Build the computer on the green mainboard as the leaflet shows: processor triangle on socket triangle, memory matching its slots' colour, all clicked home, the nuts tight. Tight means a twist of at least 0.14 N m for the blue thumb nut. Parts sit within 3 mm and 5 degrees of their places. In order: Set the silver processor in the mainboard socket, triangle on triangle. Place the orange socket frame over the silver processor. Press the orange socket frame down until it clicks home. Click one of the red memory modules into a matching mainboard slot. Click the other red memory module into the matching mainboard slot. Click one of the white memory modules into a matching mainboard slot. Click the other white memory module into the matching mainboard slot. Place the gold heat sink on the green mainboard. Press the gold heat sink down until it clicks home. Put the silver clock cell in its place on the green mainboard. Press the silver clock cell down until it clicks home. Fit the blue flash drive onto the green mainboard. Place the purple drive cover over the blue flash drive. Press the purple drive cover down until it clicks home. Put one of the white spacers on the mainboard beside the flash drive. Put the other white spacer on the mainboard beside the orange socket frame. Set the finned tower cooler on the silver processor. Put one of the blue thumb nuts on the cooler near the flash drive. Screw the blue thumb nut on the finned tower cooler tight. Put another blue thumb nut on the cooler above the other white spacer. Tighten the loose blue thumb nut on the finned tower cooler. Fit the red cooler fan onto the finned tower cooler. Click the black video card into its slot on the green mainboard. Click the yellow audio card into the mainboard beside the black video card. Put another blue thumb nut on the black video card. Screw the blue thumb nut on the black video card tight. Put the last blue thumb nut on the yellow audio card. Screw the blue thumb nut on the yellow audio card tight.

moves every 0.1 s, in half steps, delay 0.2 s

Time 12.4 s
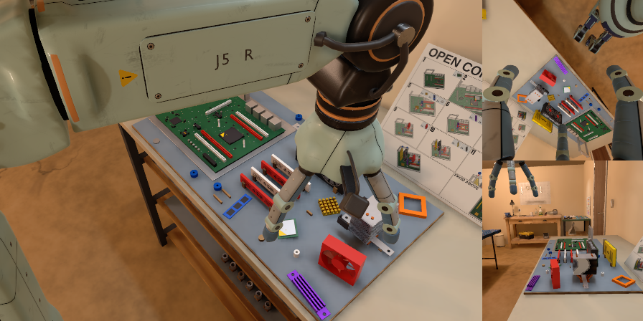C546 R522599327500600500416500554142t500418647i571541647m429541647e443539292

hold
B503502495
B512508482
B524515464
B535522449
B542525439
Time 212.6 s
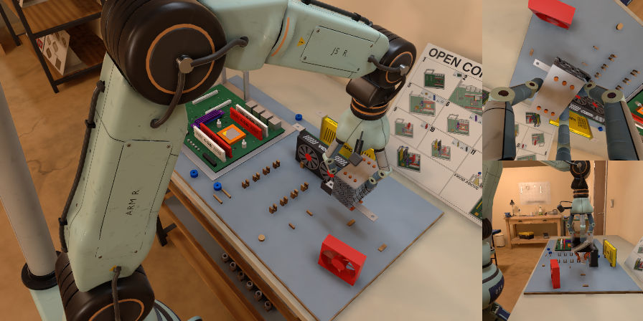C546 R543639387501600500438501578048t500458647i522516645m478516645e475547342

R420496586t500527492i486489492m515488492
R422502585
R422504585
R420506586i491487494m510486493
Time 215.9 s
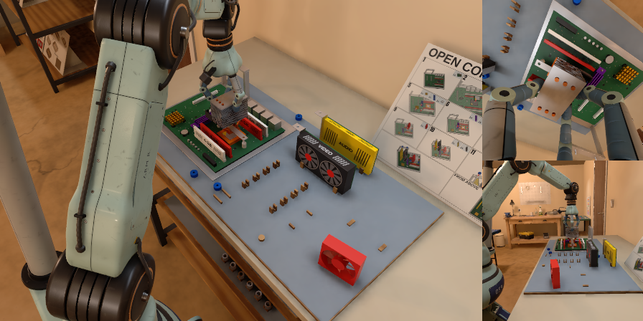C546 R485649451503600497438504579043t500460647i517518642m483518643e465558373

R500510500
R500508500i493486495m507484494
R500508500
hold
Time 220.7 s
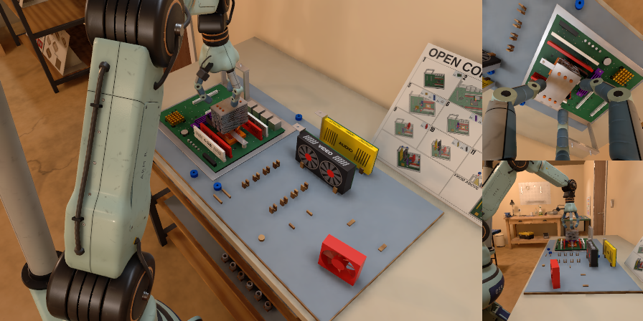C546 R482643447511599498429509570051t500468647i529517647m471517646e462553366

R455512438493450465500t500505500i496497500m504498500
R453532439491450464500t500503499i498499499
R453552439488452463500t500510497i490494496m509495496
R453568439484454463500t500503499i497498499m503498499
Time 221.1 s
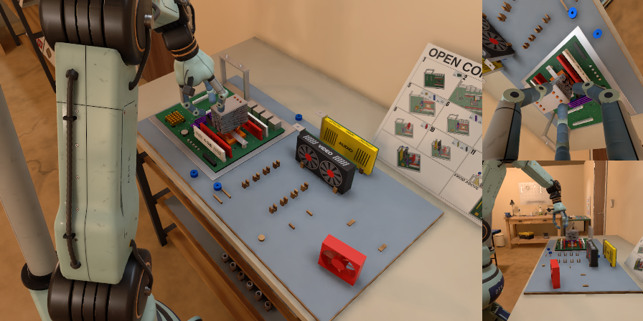C546 R473646434536593504414532539035t500475647i522513646m478513646e455546355

R453580439481456463500t500507497i490495496m510494496
R458580443480460465500t500496502i504502502m497502502
R464574451481468472500
R475562464485476479500
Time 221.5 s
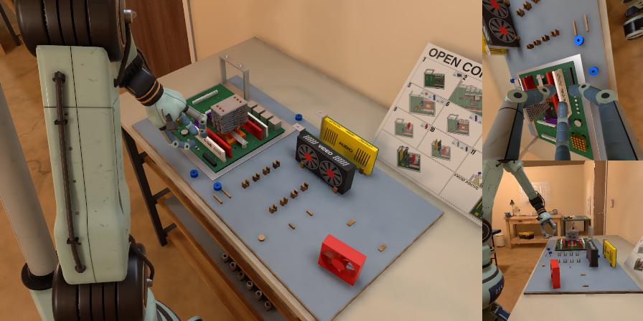C546 R463661421558581508419558504019t500481644i515509644m485509644e449548360

R485542479491486487500i503502501
R492524488495494494500t500499500
hold
hold
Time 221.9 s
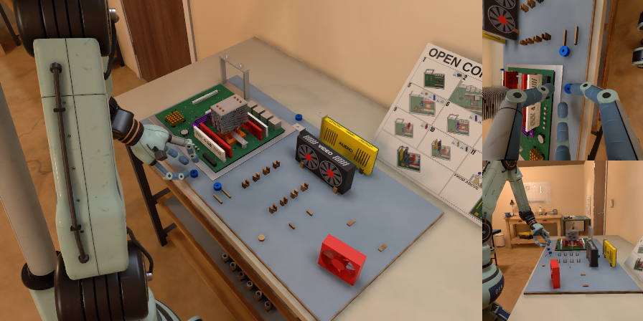C546 R460671415566574510427567490031t500477647i521512646m480512646e443552368

hold
hold
hold
hold
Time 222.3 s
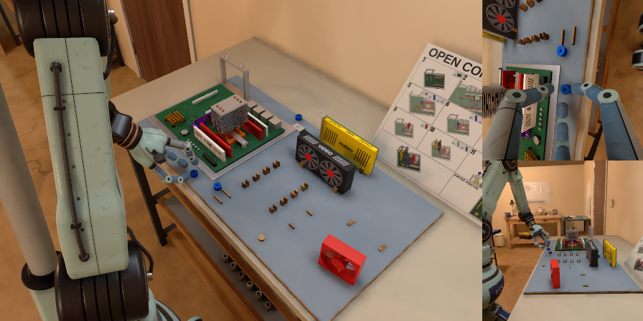C546 R460671415566574510427567489031t500476647i521512646m480512646e443552368

R507506501
R514512502500498500500
R519516502
R517518503
R513514503
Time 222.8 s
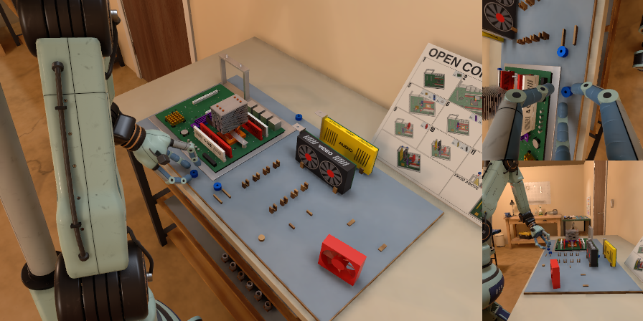C546 R463674415566574510427567489032t500476647i521512646m480512646e444553369

R507508501
R504504500
hold
hold
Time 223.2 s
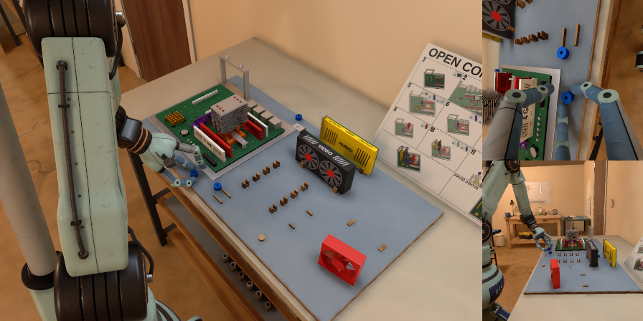C546 R464675416566574510427567489031t500476647i520511646m480512646e444554371

R501500502
R501498502i500501501m499501501
hold
R500498500i500501501
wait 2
Rt500505501i497498501m504498501
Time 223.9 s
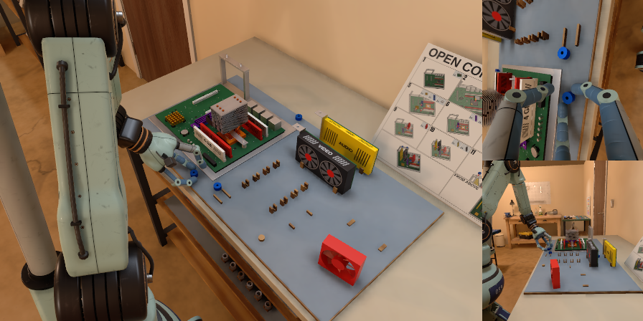C546 R464675416566574510427567489032t500476647i521512647m479512647e444554370

Ri497497501
Rt500505501
Rt500507499i497498500m503498500
Ri496498501m503498501
Ri496498500m504498500
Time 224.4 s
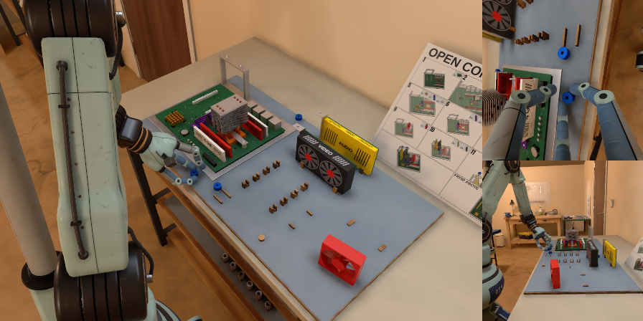C546 R464675416566574510427567489024t500481648i518510648m482510648e444554370

Ri496498500m504498500
Ri496499500m504498500
Ri495500500
Rm505498500
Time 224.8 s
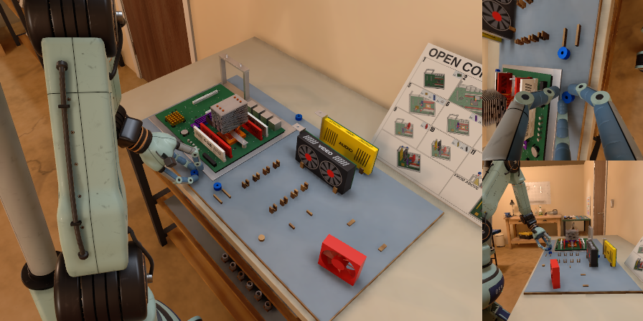C546 R464675416566574510427567489017t500486647i516508649m484509649e444554370

Rm506498499
hold
Rm505499498
R500494500
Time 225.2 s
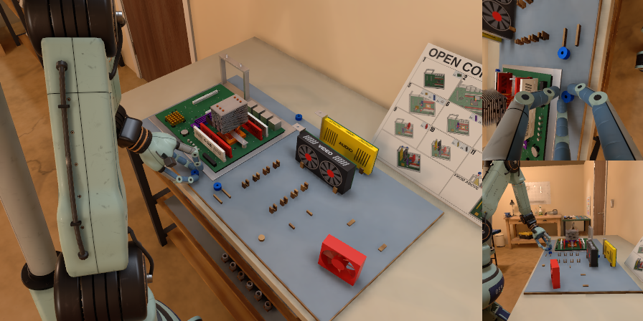C546 R464675416566574510427567489016t500486647i516508650m485508650e444553370

R500484500
R500476500
R502472499
R502478499
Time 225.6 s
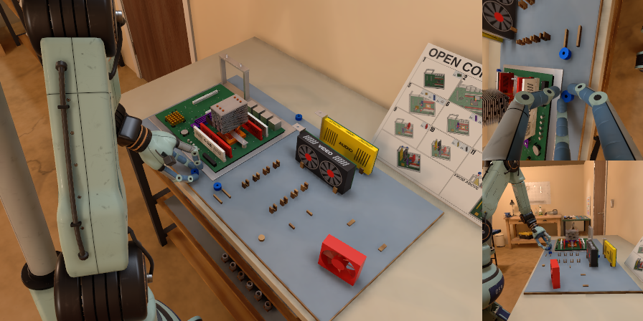C546 R464672416566574510427567489016t500486647i516508650m485507650e445552368

R500486500
hold
hold
hold
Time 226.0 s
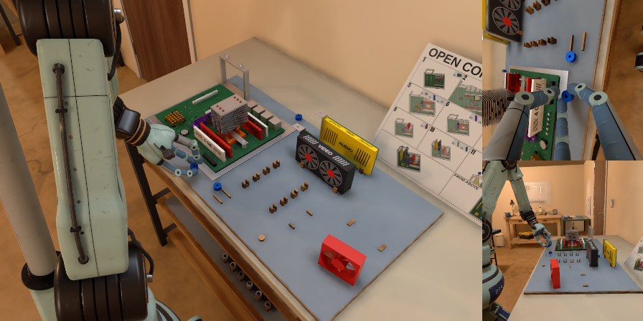C546 R464668416566574510427567489016t500486647i516508650m485507650e446550365

B500501500
B500504500
B500509500
B501515500
B501519500
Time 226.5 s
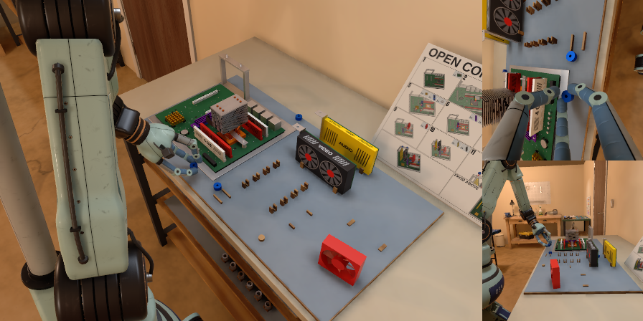C546 R464668417566574510427567489016t500486647i516508650m485507650e444550367

B501523500
B501527500
B501530500
B501532500
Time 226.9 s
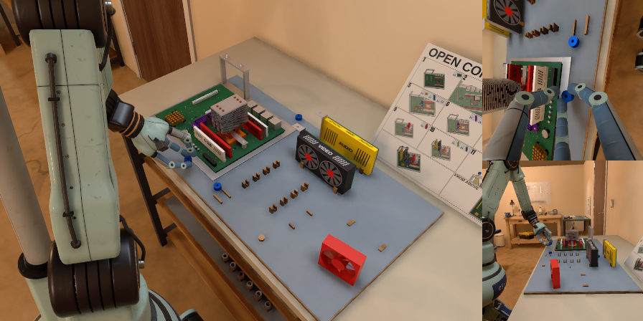C546 R458668424566574510427567489016t500486647i516508650m485507650e439550375

B501534501
B501536501
B501537500
B501537500
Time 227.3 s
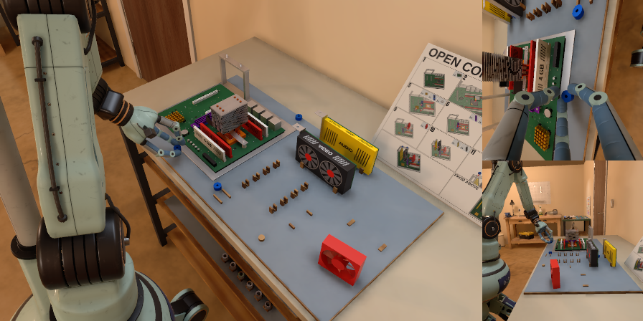C546 R448668437566574510427567489016t500486647i516508650m485507650e430550387

B501536500
B501534500
B501533500
B501530500
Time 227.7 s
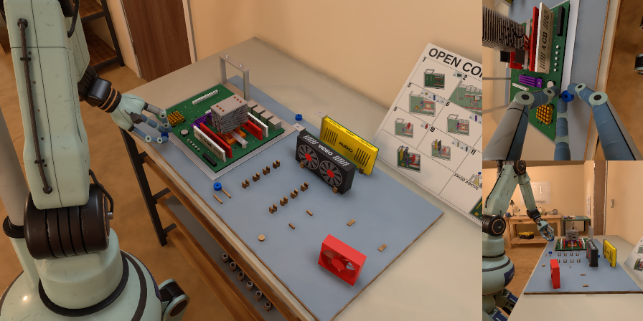C546 R440668449566574510427567489016t500486647i516508650m485507650e420550399

B501527500
B501523500
B500519500
B500514500
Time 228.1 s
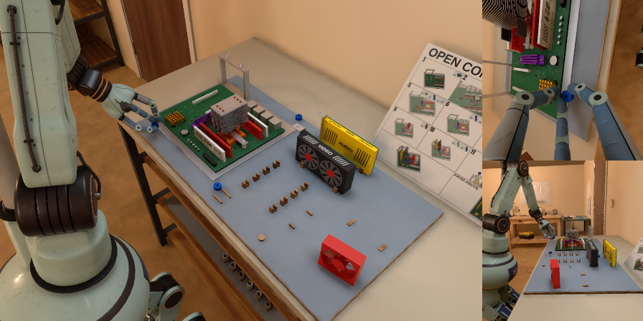C546 R431668460566574510427567489016t500486647i516508650m485507650e413550409

B500510500
B500505500
hold
hold
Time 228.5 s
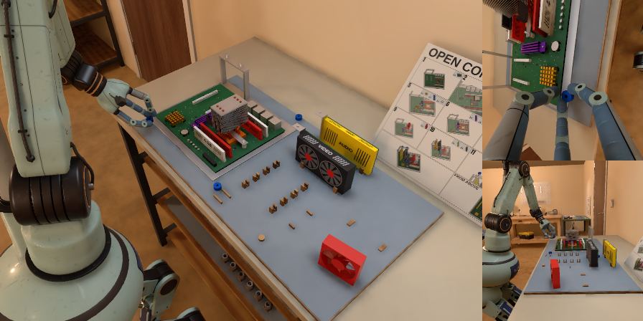C546 R428668464566574510427567489016t500486647i516508650m485507650e410550413

R513494500501508502500
R530490501501518506500
R551486503501530511500
R569484503501544511500
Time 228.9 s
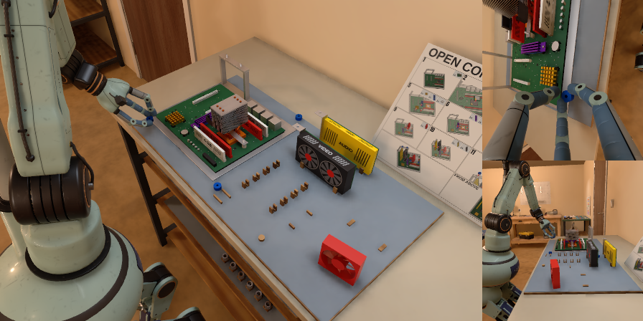C546 R431668463566575508425566492016t500487647i516508650m485507650e412550412

R580486502500550509500
R582490503499552507500
R582492503497552504500
R582492503497552499500
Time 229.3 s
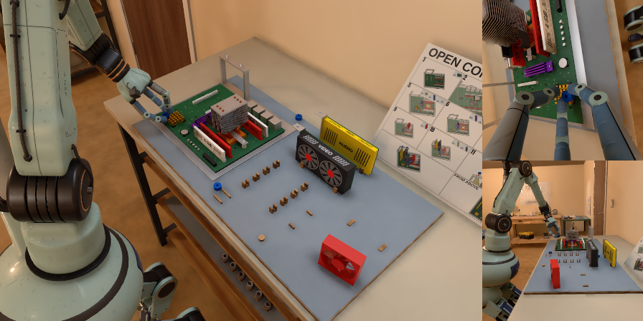C546 R446665463559580487422560518016t500487647i516508650m485507650e420551413

R584492502495552496500
R582494503495552494500
R571496502494546492500
R561498500495538489500
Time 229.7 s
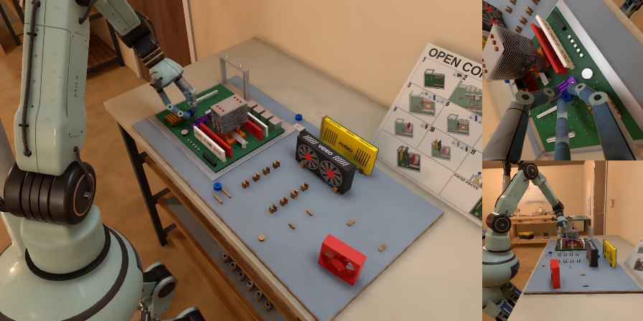C546 R464663463549579463435561546016t500487647i516508650m485507650e428558421

R543498501495526491500
R525500501497514495500
R512500501498506496500
hold
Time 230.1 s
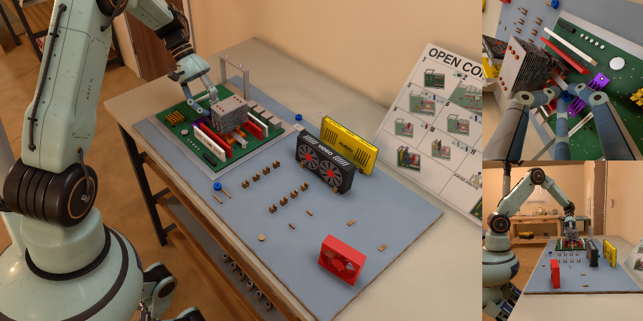C546 R475662463541575448453566558016t500487647i516508650m485507650e433564427

hold
hold
hold
hold
hold
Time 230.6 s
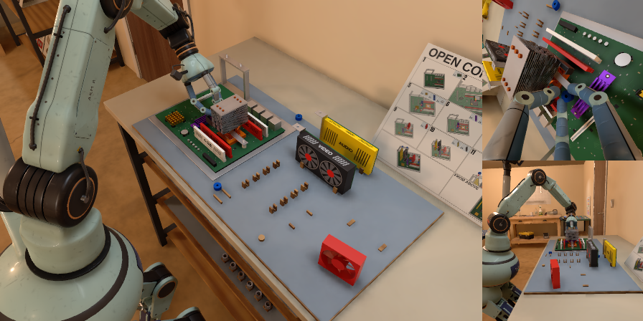C546 R476662463542574448454567558016t500487647i516508650m485507650e434565427

R501502497
R503502496
R504504495498500501500
R505504493
R505504493
R504504495498500501500
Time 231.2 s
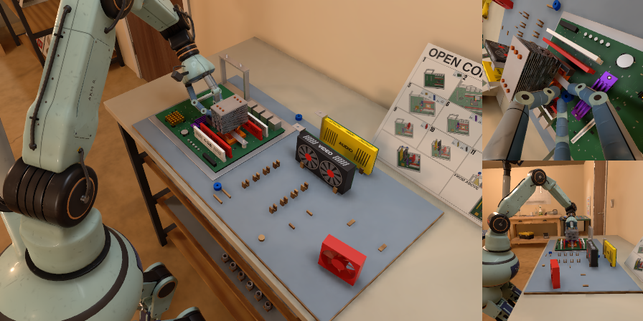C546 R477663462541574447454567558016t500487647i516508650m485507650e434565427

R504504495
R505504493
R504504494
R502506499
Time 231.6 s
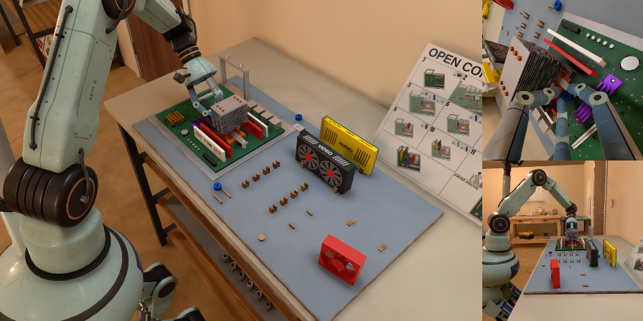C546 R478664460541574446453568557016t500487647i516508650m485507650e435565427

R500508500
R500508500
R500506500501498502500
R500506500
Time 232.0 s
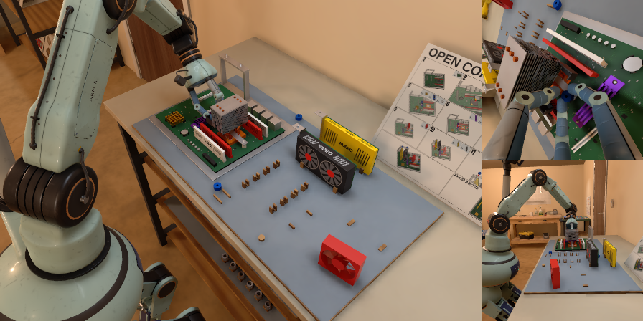C546 R478666460541574446453567557016t500487647i516508650m485507650e435566427

R500506500500500500500
R500506500
R500506500
R500506500
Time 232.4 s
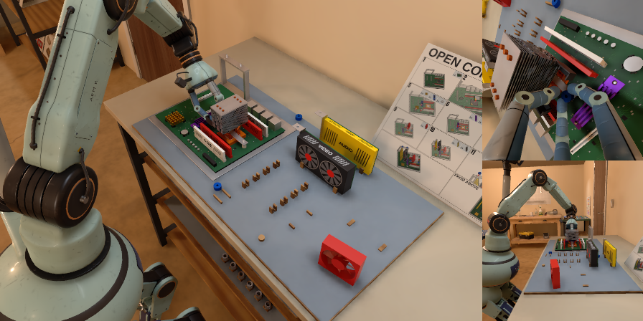C546 R478667460541574447453567557016t500487647i516508650m485507650e435566428

hold
R500500500
hold
hold
hold
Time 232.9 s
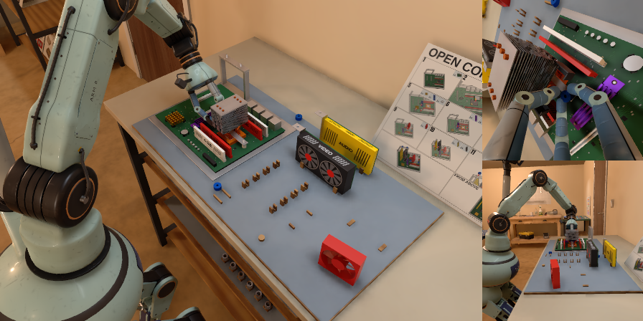C546 R478667460541574447453567557016t500487647i517508651m485506650e435566428

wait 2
R501500502i496500499m504500499
Ri498500500m502500500
R497494504t500499500i501500500m499500500
R493488508t500497500i502502500m497502500
R489482514t500495500i504503499m496503499
R488480515t500489500i509506498m491507498
R493488508t500492500i505504497m494505498
R499496503i502502497m497503498
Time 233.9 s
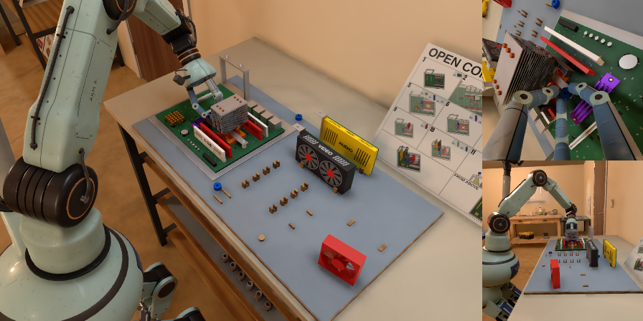C546 R476664463541574447453567557026t500481647i520511650m481509649e434566428

Ri499500498m501501499
Ri498500499
Rt500494500i504503500m496503500
R497500504502500504500t500482500i514509500m485508500
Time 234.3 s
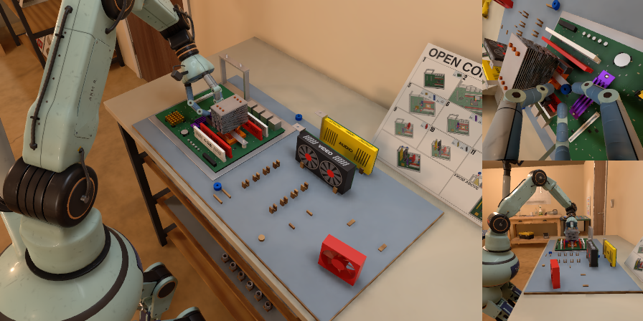C546 R476663463541574447453567557034t500476647i522513647m478513647e434566428

R496498505505500504500t500471500i524514500m475514500
R493498508510500506500t500465500i531518500m469518500
R490498512514500511500t500473499i525514499m475515499
R488498513517500512500t500485499
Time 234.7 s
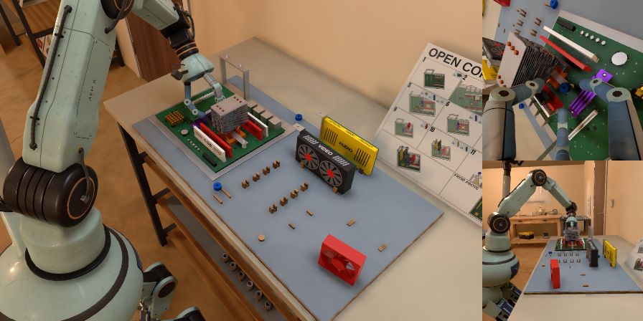C546 R474663465538578451450562560096t500444647i548528648m451528648e434565427

R488498513517500512500t500488499
R488498513516500514500t500491499
R488498513516500514500t500494499i501501500m499500500
R488498513517500512500t500498500
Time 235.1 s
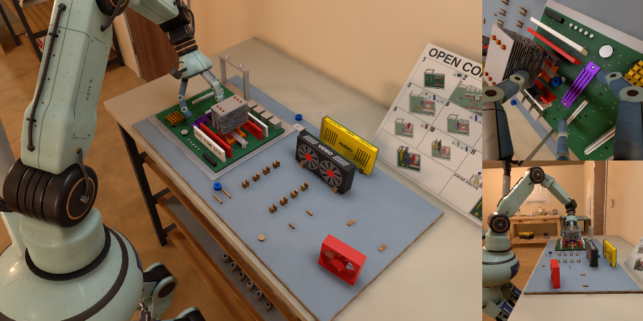C546 R472663468531586460445551567120t500431646i558533646m442534647e434561423

R488498513517502512500t500502500
R488498513518502513500t500503501
R489498514518500513500
R488498513514500511500t500502500
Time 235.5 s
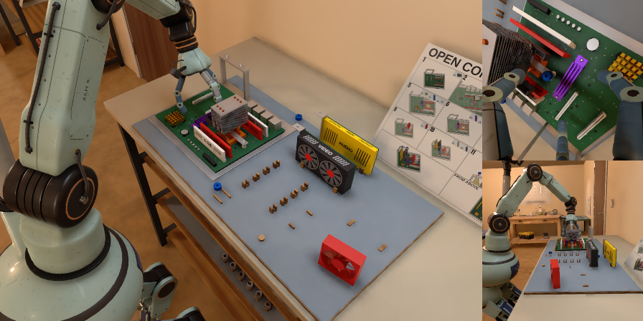C546 R469663471521594473441535573121t500431646i559534646m441534647e434558418

R491500509512500510500t500501500
R495500507508500507500
R497500504506500504500
R499500503
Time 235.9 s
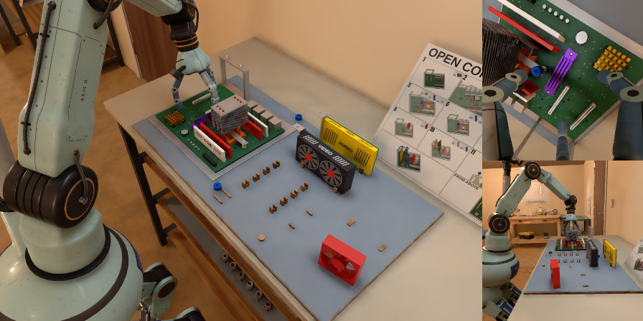C546 R467663473516597480440525576120t500432647i559534646m441534647e434557416

R498500501501500502500
hold
R500500500
hold
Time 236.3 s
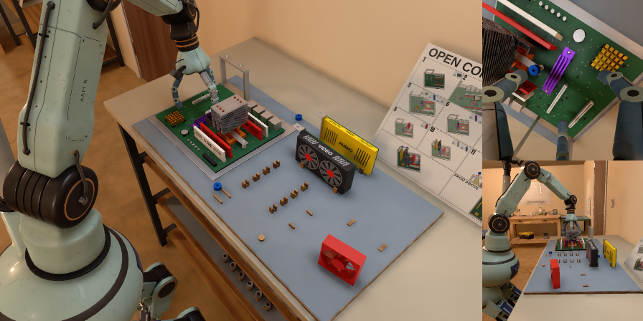C546 R467663474515597481439524576120t500432647i559534646m441534647e434556415

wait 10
Ri483490501m516491501
Ri479488501m521488501
Ri485491503m516491503
Ri488493503m513493502
Ri489493502m512493502
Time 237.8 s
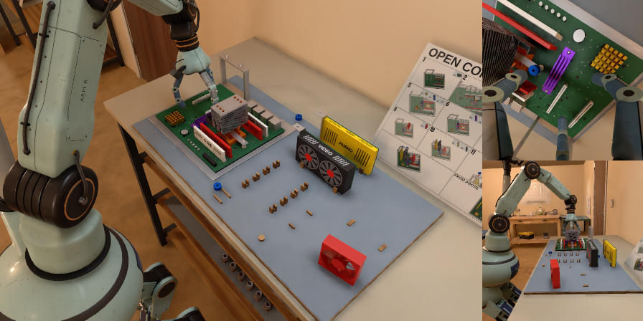C546 R467663474515597481439524576097t500432647i543525647m456525648e434556415

Ri486492500m514492500
Ri485491499m514492499
Ri486492498m515492498
Ri486492498m514492498
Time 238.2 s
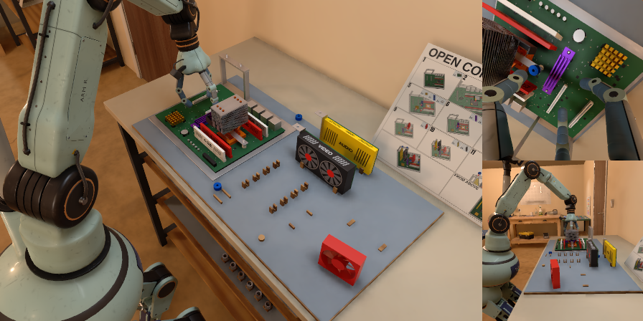C546 R467663474515597481439524576072t500432647i528516650m472516650e434556415

Ri486492497m514492497
Ri486492496m514492496
Ri488493496m511493496
R498500501503500501500
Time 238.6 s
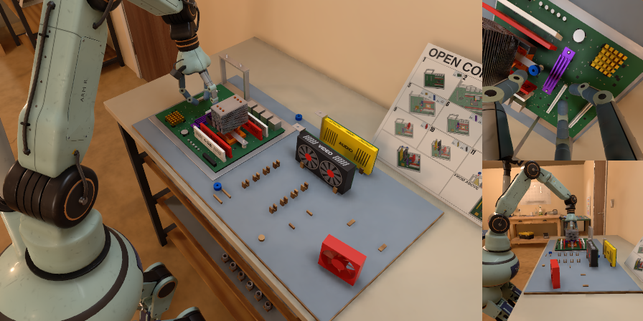C546 R467663474515597481439524576047t500432647i511507647m489507647e434556415

R495500507511500508500
R489502514520500517500m503499499
R489512514522500518500
R492520511518500513500
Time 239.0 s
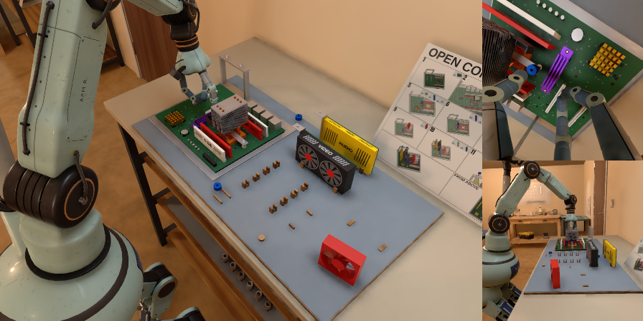C546 R465663476509599489438514577039t500432647i506503645m493503645e435555413

R495516507511500508500
R499506503
hold
hold
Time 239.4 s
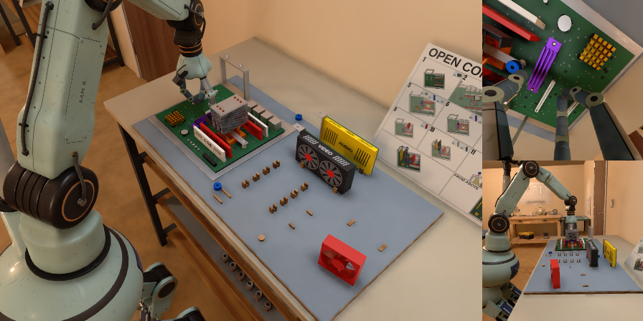C546 R464666477502600497438504578039t500432647i506503645m493503645e436555412

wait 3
R493512486
R490522476
R498516487
R511508503
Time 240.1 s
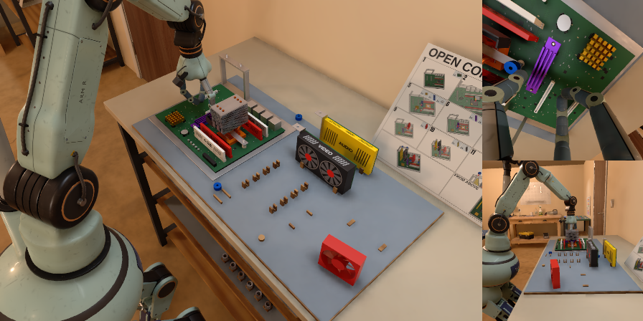C546 R463669475502600497438504578039t500432647i506503645m493503645e435554411

R516504510
R522502509
R527500504
R526500498
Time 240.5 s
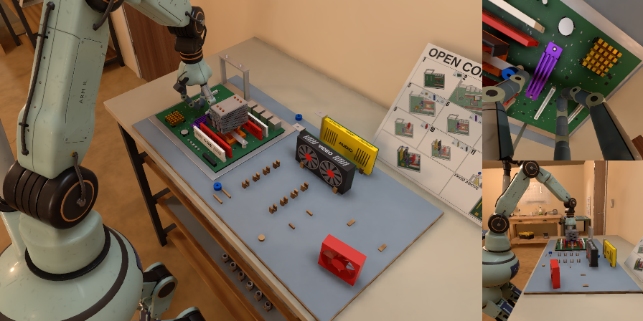C546 R465670476502600497438504578037t500435647i506503645m493503645e437556413

R525500492
R519502484
R509502478
R496500475
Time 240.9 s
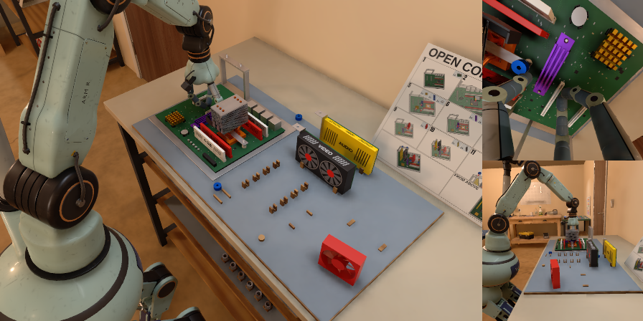C546 R470670476502600498438503578035t500438648i506503645m493503645e438556413

R486500476
R476500479
R472500489
R472500498
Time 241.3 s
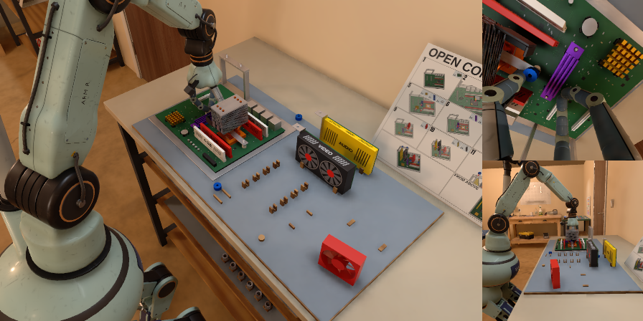C546 R469670471502600498437503577041t500428646i506503645m493503645e437554410

R475500508
R481500516
R490500521
R500500522
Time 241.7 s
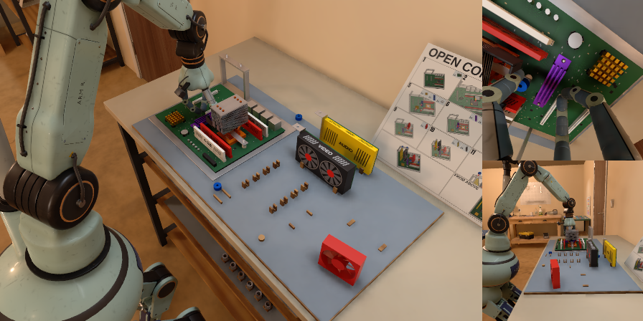C546 R464670471502600497438504578041t500428646i506503645m493503645e436554410

R512500523
R523498522
R533500517
R532502506
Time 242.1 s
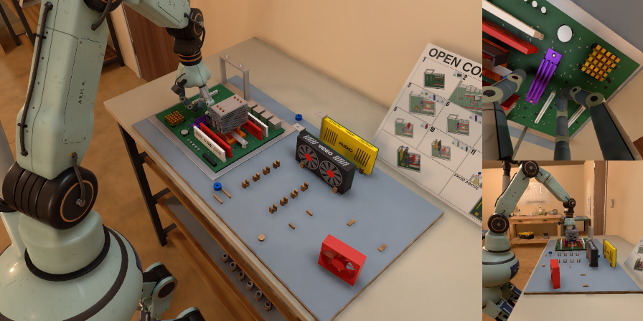C546 R464670475503600497439504579036t500435647i506503645m493503645e436556413

R526500494
R520500486
R510500479
R501500475
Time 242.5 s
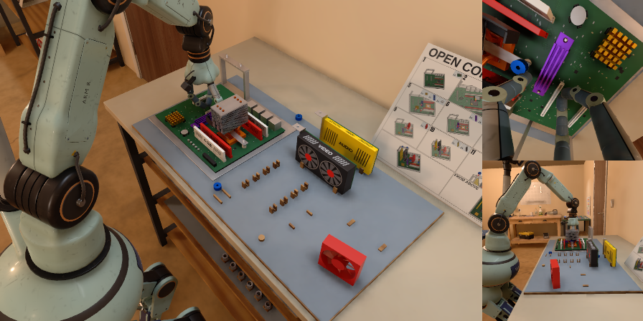C546 R470670476502600497438503578034t500438648i506503645m493503645e439556413

R490500476
R478502475498502501500
R472500485
R471500497
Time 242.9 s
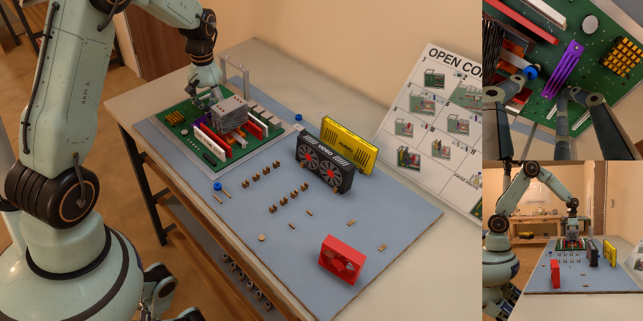C546 R469670471502600498437503577041t500429646i506503645m493503645e438554410

R474500506
R480500513
R488500520
R498498523
